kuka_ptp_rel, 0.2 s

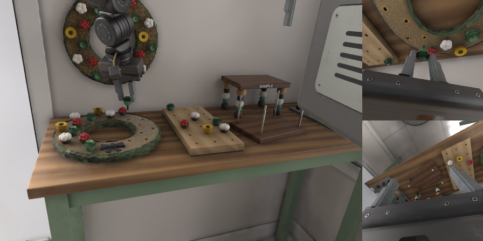R joints 144 -5 -131 104 -33 43 -159, 457 -15 334, 0 0 -100, 0 100 0, 110. L joints 96 48 -116 83 -51 0 110, 638 411 99, 33 -9 -94, 26 97 0, 28. Torso joints 742. Camera -120 323 328, 92 -10 -37, -8 -100 5

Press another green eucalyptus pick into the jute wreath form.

R: PTP_REL {A1 -0.04, A2 -0.02, A3 -0.05, A4 -0.09, A5 0.00, A6 0.05, A7 -0.07}
L: PTP_REL {A1 -1.69, A2 -0.31, A3 -0.01, A4 -0.76, A5 1.35, A6 -0.53, A7 -0.43}
L: GRIP(18.2)
